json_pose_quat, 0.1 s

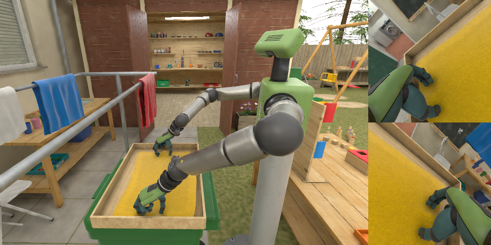R 601 85 913, 0 0 -100, 97 25 0, 52, tips 15 11 124, 24 79 125, 6 77 125, -10 41 66, -21 39 60. L 491 483 913, 1 0 -100, -97 -25 -1, 50, tips 15 -12 124, 24 -77 125, 6 -77 125, -10 -40 66, -21 -39 60. Camera 217 979 1473, 26 -90 -36, -96 -27 -1
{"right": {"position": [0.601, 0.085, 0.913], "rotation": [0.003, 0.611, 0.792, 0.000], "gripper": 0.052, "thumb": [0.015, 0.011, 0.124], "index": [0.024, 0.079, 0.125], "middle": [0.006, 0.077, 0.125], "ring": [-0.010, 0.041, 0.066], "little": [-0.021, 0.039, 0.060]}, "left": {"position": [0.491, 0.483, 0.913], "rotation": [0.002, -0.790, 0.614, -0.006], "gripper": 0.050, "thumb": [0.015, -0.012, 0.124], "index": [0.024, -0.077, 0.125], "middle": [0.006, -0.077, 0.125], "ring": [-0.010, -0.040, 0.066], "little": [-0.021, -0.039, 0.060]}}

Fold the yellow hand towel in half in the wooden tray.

{"right": {"position": [0.601, 0.084, 0.909], "rotation": [0.002, 0.611, 0.792, -0.003], "gripper": 0.033, "thumb": [0.015, 0.016, 0.124], "index": [0.024, 0.074, 0.125], "middle": [0.006, 0.072, 0.125], "ring": [-0.010, 0.041, 0.067], "little": [-0.021, 0.039, 0.059]}, "left": {"position": [0.489, 0.483, 0.910], "rotation": [0.001, -0.790, 0.613, -0.005], "gripper": 0.032, "thumb": [0.015, -0.016, 0.124], "index": [0.024, -0.072, 0.125], "middle": [0.006, -0.073, 0.125], "ring": [-0.010, -0.040, 0.067]}}
